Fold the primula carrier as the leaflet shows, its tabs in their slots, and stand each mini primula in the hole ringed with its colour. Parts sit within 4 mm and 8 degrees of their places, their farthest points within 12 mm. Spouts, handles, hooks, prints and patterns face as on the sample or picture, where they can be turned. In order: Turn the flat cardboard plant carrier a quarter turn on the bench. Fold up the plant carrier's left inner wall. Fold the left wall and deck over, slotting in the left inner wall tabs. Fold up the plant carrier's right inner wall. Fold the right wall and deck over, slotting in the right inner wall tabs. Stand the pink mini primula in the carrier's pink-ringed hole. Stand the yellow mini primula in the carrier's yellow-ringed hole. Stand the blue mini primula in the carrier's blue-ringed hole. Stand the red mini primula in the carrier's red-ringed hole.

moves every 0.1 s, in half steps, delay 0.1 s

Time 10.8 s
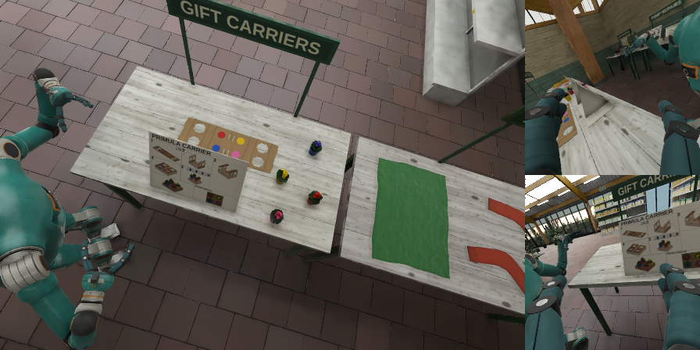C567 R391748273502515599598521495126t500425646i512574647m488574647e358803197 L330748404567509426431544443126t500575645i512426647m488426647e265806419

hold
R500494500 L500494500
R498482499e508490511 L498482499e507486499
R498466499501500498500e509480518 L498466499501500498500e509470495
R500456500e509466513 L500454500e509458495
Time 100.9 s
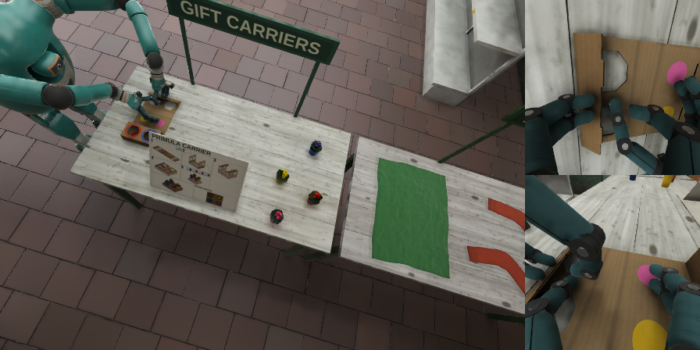C567 R392802456584554497501492400101t500441646i512559647m488560647e331718406 L394801469493597476473475407041t500529629i512471631m488470631e364717545

Rt500497500m500497501 L499518488i500503500
L500516491
Li500500501m500500501
hold
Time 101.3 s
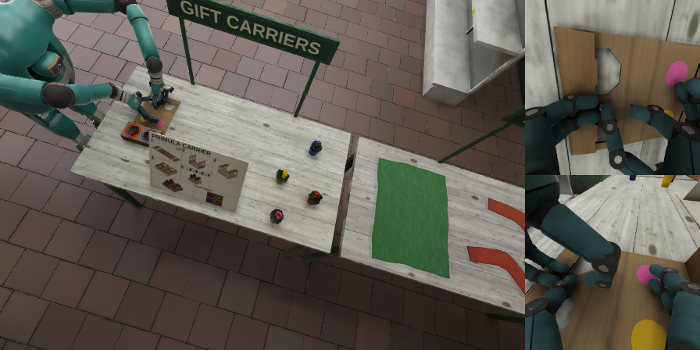C567 R392802456584554496501492400101t500441646i512559647m488559647e331717406 L393804466493597476473475407036t500529630i512475629m488475629e365719542

Rt500497499m500497500 Li500498502m500499502
Lm500498502
Li500497502
Lm500497502
Rm500497501 Li500497502
Li500496502m500497502
Lm500497502
Li500496502m500496502
L506498507i500496502
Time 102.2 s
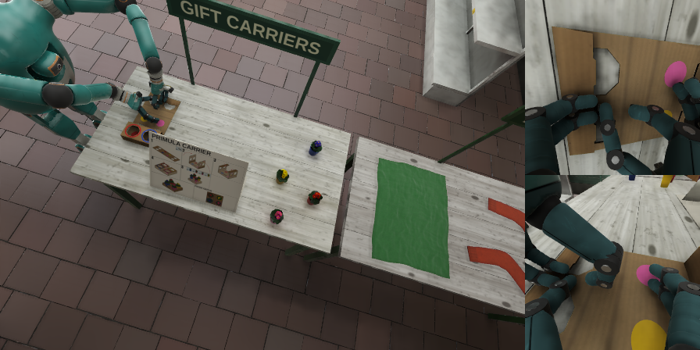C567 R392802456584554496500492400102t500440645i512559647m488559647e331717406 L393803466493597476473475407038t500529629i512474630m488474630e365719542

L508488517i500496502
L510480527i500497501
Rt500498501 L512480535
R497522501496500505500 L514488540
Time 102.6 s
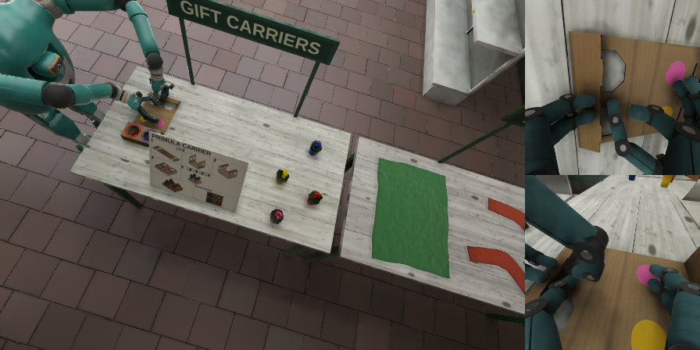C567 R392802456584554496500492400102t500440645i512559647m488559647e331717406 L394799471493597475473474407041t500529629i512470632m488471632e364717547

L513498542i500501499
L512504536i500502499m500501499
Rt500498500 L511504529m500502499
L508502517
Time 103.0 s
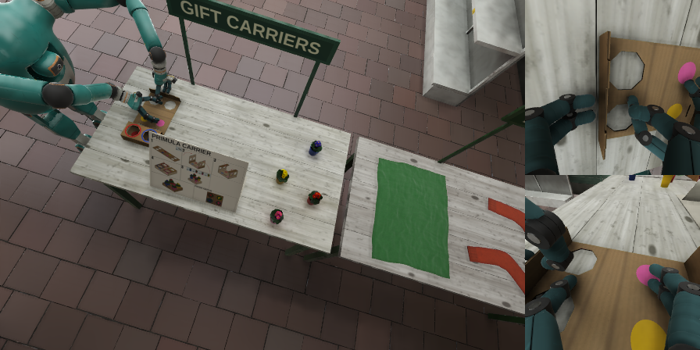C567 R392802456584554496500492400102t500440646i512559647m488559647e331717406 L396799479493597475473474407040t500529629i512471631m488471631e362717552

hold
hold
hold
Rt500498499
hold
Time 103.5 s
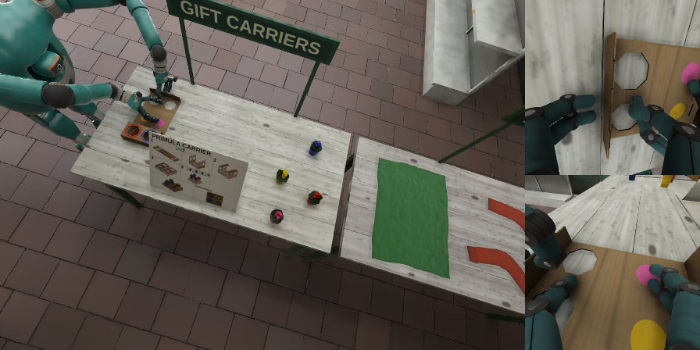C567 R392802456584554496500492400102t500440646i512559647m488559647e331717406 L397799479493597475473474407040t500529629i512472631m488472631e362717553

L504502500
R497522501
hold
hold
R497512501t500499500
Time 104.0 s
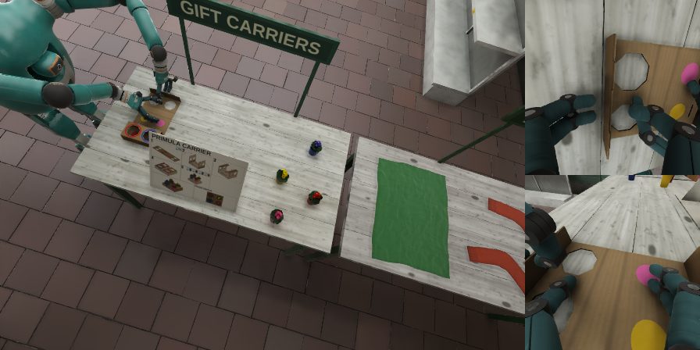C567 R392802456584554496500492400102t500440645i512559647m488559647e331717407 L397799479493597475473474407040t500529629i512472631m488472631e362717553

R498502499
R495486496494500504500
R485470489492502503500m500499500
R466468477488510506500m500501499
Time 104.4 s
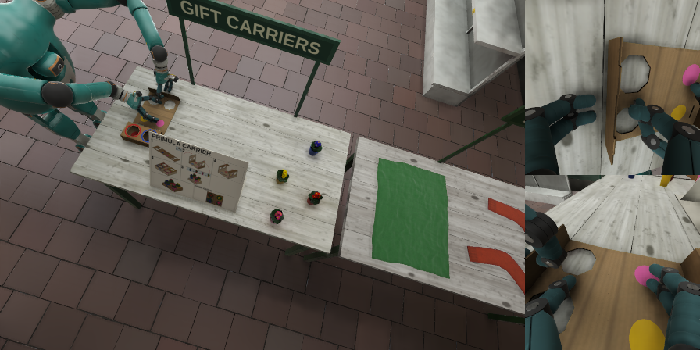C567 R391798455583556493500489401102t500439645i512559647m488557647e331713406 L397799480493597475473474407040t500529629i512472631m488472631e362716553

R442480468482516509500t500501500m500502499
R430484465478518509500
R430484465478520509500 L500504500
R434486467478520509500m500501500e499480522
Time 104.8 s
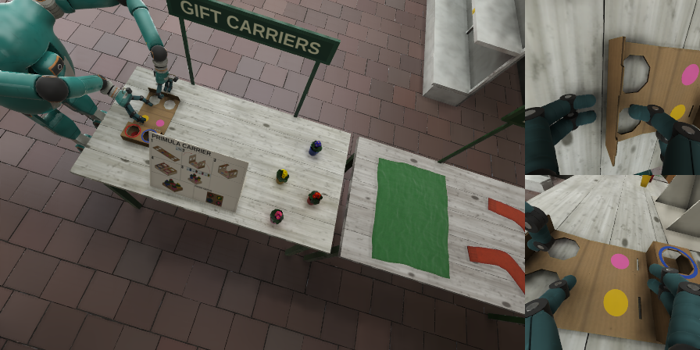C567 R377794447577559474488474404102t500440645i512559647m488558646e331707407 L397799479493597475473474407040t500529629i512472631m488472631e362716553

R441488470481518508500e499484522
R456492477486514507500e499490515
R472498485491508505500
R486500491495504502500
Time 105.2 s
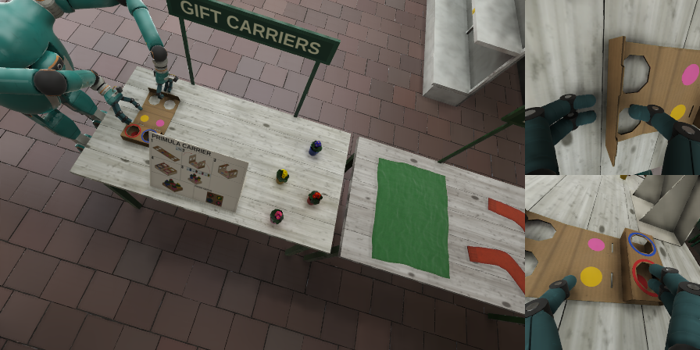C567 R367792441571559461480463409102t500440645i512559647m488559646e330704411 L397799479492597475473474407040t500529629i512472631m488472631e362717552

R496500498
hold
hold
R498514499 L498504499497500501500t500505500i500496500m500496500
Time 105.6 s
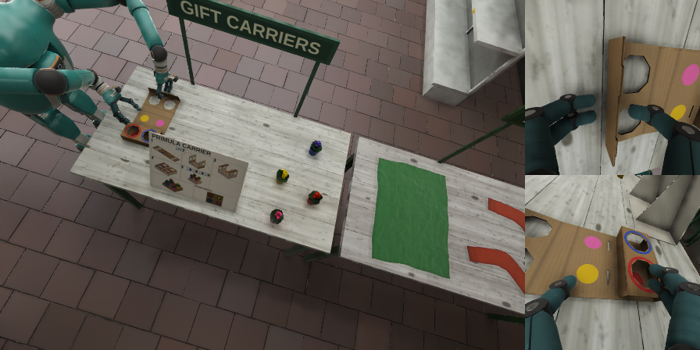C567 R366791441570558459479462410102t500440645i512559647m488559646e330704411 L397799479493597475473474407040t500529629i512472631m488472631e362716552

R497528496 L496504498495500502500t500508506i500488511m500487511
R499530497499500502500 L496506500492500503500t500516515i500484515m500484515
R498526499 L496504500490500502500t500518514i500487511m500487511
R500522500 L496502500485500504500i500493505m500493505
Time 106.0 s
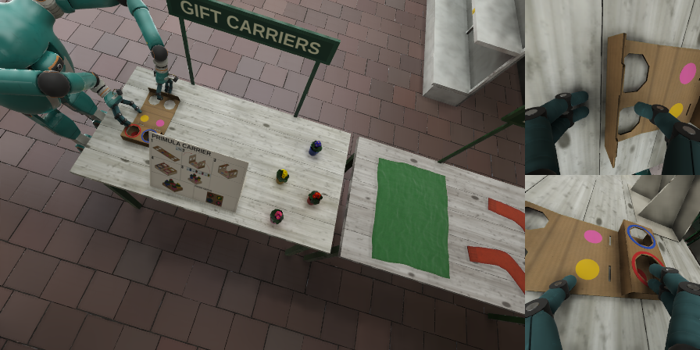C567 R366797440570559459480462410102t500440645i512559647m488559646e331709412 L397800479491595470474469409071t500545643i512456644m488456644e361718555

R500520500 L496498498482500505500i500494503m500494503
R499520497 L497500496481500507500i500494502m500494502
Rt500497501 L496500494481500507500t500501500i500495502m500494502
Rm500496501 L496502494481500507500i500496501
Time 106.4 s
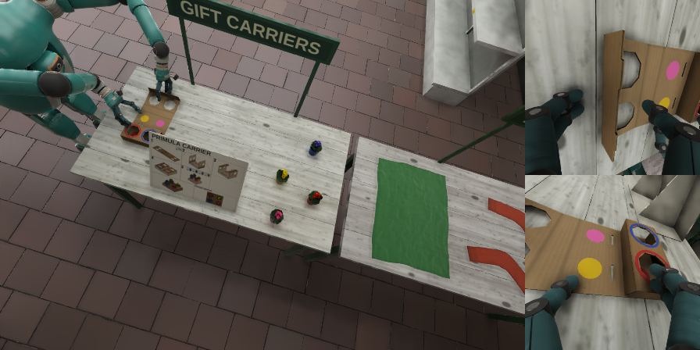C567 R366797441571558460479463410100t500443645i512559647m488562646e331709412 L396797478488590458475456414084t500551645i512450647m488450647e360720559

R498518495t500495500 L494502493484502506500
Rm500495502 L495504491488500506500i500499500m500499500
Rt500494500m500494502 L496504489491500505500
Rt500493500m500493502 L497504483i500501500
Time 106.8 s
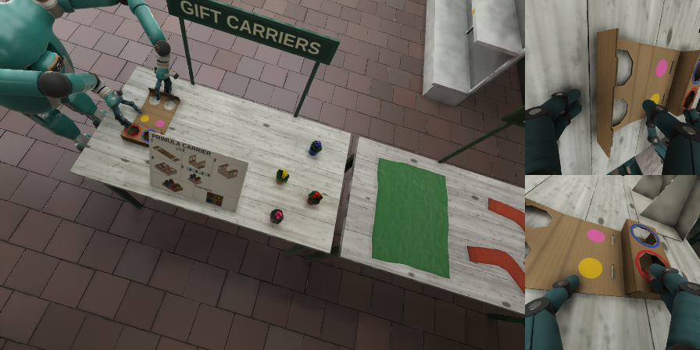C567 R366797441571558460479463409100t500443646i512559647m488562646e331709412 L395796477486586451476449417087t500552646i512448647m488448647e359722561

Rt500492499 L494504475m500501500
Rm500492501 L493500468497500501500i500501500
Rt500491498 L493494468i500501500
L494484471m500501500
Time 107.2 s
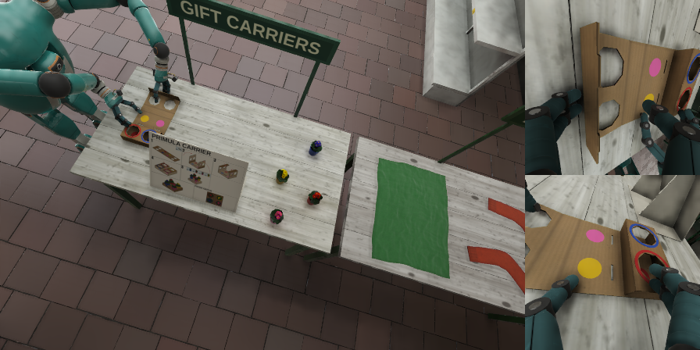C567 R366797441571558460479463410100t500442646i512559647m488561646e331709412 L393795472485585450476448418086t500552646i512448647m488448647e360723558

Rt500491499m500492502 L495474473i500502500
Rm500492502 L497466474
Rt500491499 L496460471m500502500e507472486
R499520497500500504500m500492502 L492460461503500499500
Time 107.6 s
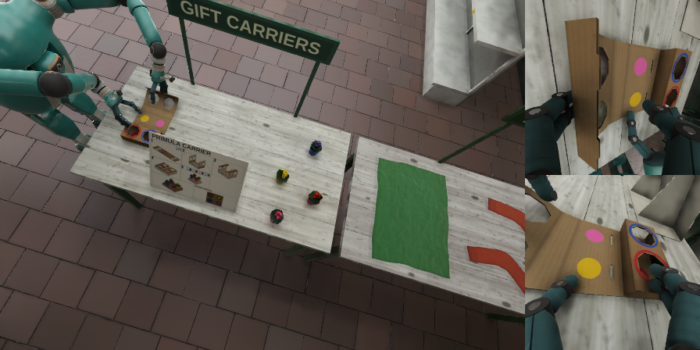C567 R366797441571558459479463410101t500442646i512559647m488560646e331709412 L392789467485585450476448418086t500552646i512449647m488448647e361720557

Rm500491501 L490464451505500498500
Rt500490498 L489472444
L486482440502500501500i500502500
Rt500490498 L485490438502500501500m500503500
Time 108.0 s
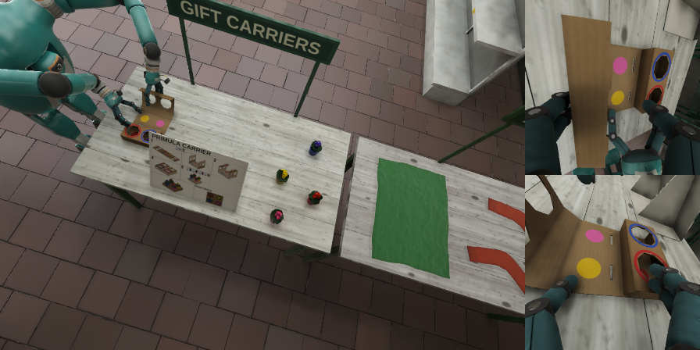C567 R366797441571558459479463410101t500441646i512559647m488560646e331709412 L389782455486587452476450417086t500552646i512448647m488448647e363714548

Rm500491502 L486496436503500499500i500503500
Rt500490498 L486500440
L490500447503500499500m500503500
Rm500491502 L492500456i500503500
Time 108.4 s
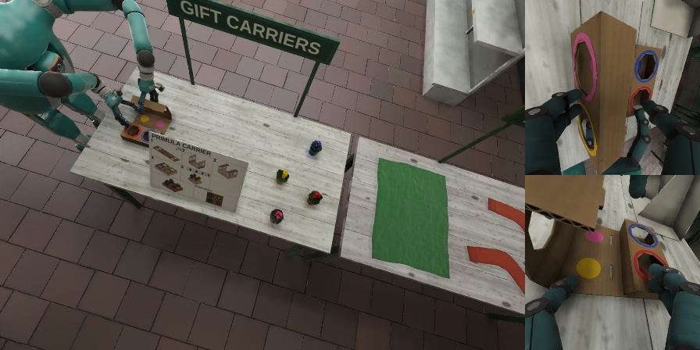C567 R366797441571558459479462410101t500441646i512559647m488559646e331709412 L385781444486588454475452416085t500552646i512449647m488449646e365714540

Rt500489498 L494500466
Rm500490502 L498500481500500500500
hold
hold
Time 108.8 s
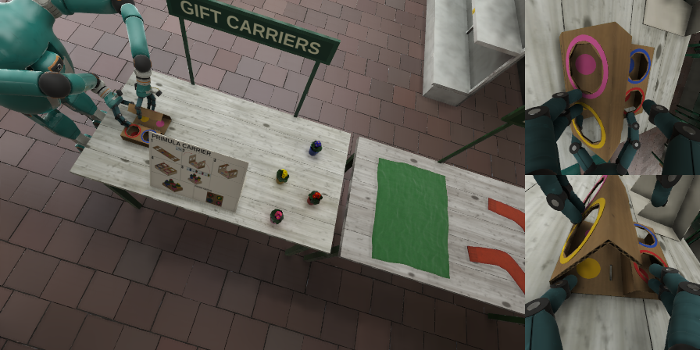C567 R366797441571558459478462410101t500441646i512559647m488559647e331709412 L384781438487588455475453415085t500552646i512450646m488450646e366714533

Lt500490500
Lt500479500
Rt500489498 Lt500482501
Rm500490501 Lt500484501
Lt500485500
